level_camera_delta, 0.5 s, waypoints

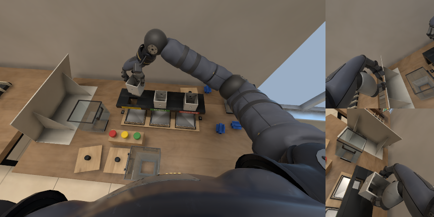R -125 407 394, 0 100 0, -94 0 34, 54, tips 15 14 125, 23 83 125, 6 83 125, -10 42 56, -22 41 51. L -460 228 210, 0 97 25, 0 25 -97, 16, tips 15 -31 124, 24 -62 125, 7 -62 125, -9 -40 66, -21 -39 60. Base. Camera 1404, 0 85 52, 100 0 0

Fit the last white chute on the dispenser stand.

R468524480500473500486t503540488i498477496m500477494r500500500l500500500 L500500500t499501500i500500500m500499500r500500500l500500499 B500500500
